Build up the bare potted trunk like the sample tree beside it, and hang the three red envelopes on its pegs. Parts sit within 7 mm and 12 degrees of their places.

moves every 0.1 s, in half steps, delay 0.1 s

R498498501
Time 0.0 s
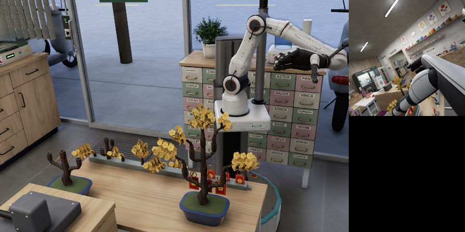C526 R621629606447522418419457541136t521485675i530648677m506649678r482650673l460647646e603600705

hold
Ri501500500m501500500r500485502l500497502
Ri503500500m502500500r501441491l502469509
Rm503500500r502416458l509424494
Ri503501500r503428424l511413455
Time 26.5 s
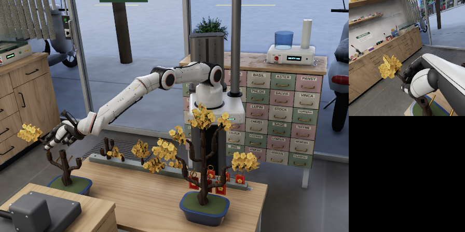C526 R347697600420558484482502598007t522553676i534580677m508582677r486561579l469560572e479645650

R501512502t500519493i498493497m500489495
R502522503t499500500i500499500m500499500
R504522502t500499500i500501500m500501500
R504508502t500499500i500502500m500501500
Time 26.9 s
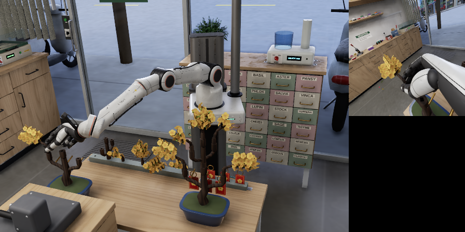C526 R347701600420558484482502598010t522551677i534581678m508583678r486561579l469560572e479646650

Rt500499500i500502500m500502500
Rt500498500i500503500m500502500
Rt499493499i500507500m500507499r500498505l501498505
Rt499493500i500508500m500506500l500498504
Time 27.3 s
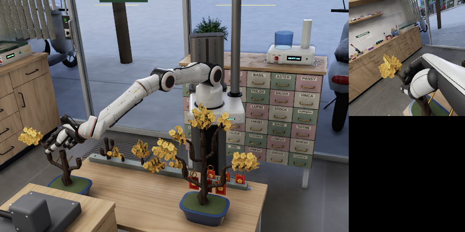C526 R347701600420558484482502598014t522549677i534584678m508585678r486561579l469560572e479647650

Rt499495500i500505500m501503500r500497510l501497508
Rt500496501i500503501m501502501l500499503
R511490502t500495500i499504500m501504500r500500505l502497505
R522482505t500495500r500500503l501498504
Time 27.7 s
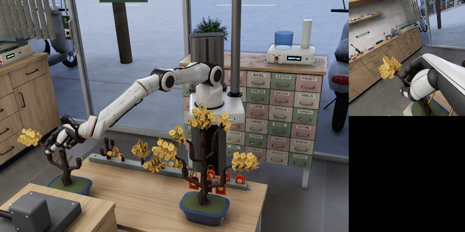C526 R347701600420558484482502598028t521542677i534592678m509591678r486558589l469557579e479647650

R537472510i500503500m500503500r500500503
R546468513r500500503l500500503
R556462514r500499502
R566464518
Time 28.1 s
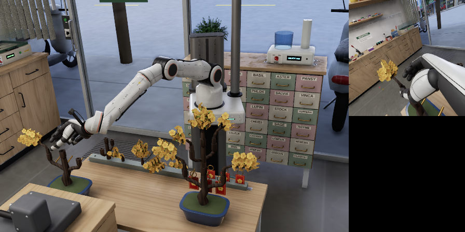C526 R356696602420557484481502598036t521538676i534595678m509595678r486558593l470555583e483633651

R572478521502500499500
R579492521502498499500
R589508522
R594518521503500501500
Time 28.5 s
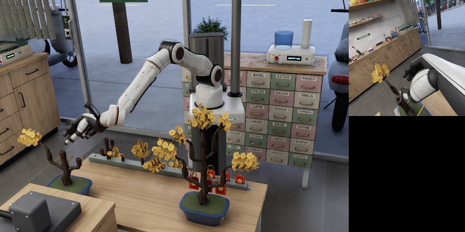C526 R372692606420557482480502598036t521538676i534595678m509595678r486557594l470555584e492616655

R600528520504500500500
R600528520503500498500
R602528519
R602526519503500498500
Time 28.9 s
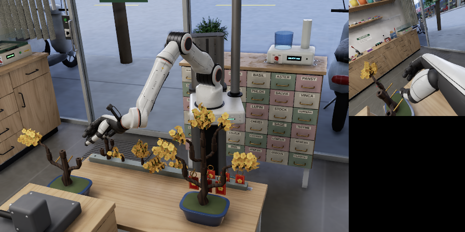C526 R393698610420557482478500598036t521538676i534595678m509595678r486557594l470555584e501606657

R599526518505500497500
R600526520
R598526521502500496500
R598526521
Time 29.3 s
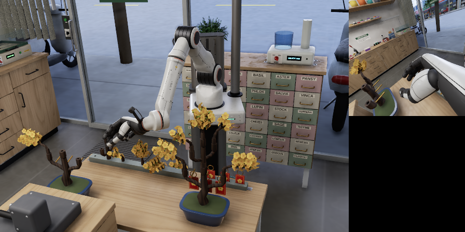C526 R412703613420558483478498597036t521538676i534595678m509595678r486557594l470555584e510600658

R599528522
R598528524503500498500
R596530525502498496500
R596530525
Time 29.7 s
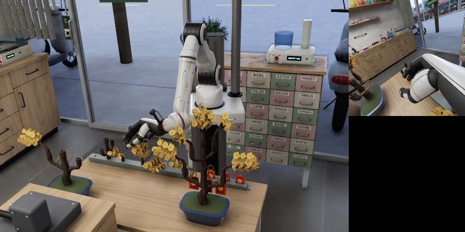C526 R434709618421559483477497597036t521538676i534595678m509595678r486557594l470555584e519597658

R595532527501498497500
R592534529503498498500
R592540534503496498500
R589542532501496497500
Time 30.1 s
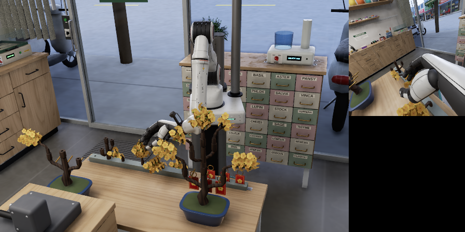C526 R455716624422560482475497597036t521538676i534595678m509595678r486557594l470555584e528596656

R587546533501494497500
R584552532501492497500
R580560530502490499500
R570566524500488500500
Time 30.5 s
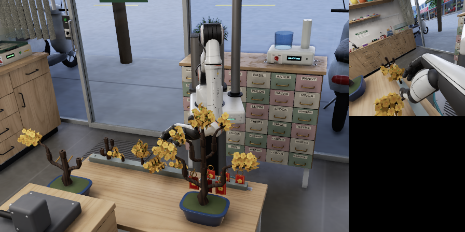C526 R476728631424560477469497595036t521538676i534595678m509595678r486557594l470555584e538598652

R532572510500488500500
R491570496501490497500
R470556490501494497500
R472532489
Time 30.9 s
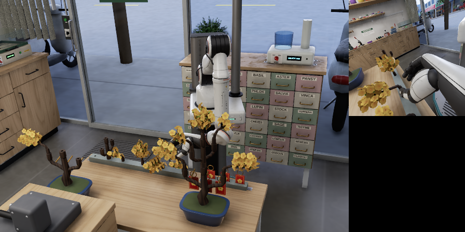C526 R480743632425559471462496592036t521538676i534595678m509595678r486557594l470555584e544609642

R482514495
hold
hold
R500498500
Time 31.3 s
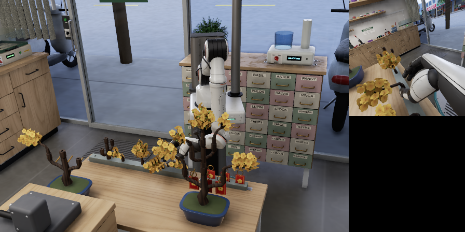C526 R477746631425560471461496592036t521538676i534595678m509595678r486557594l470555584e541613639

hold
hold
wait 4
R497500502
R496502500
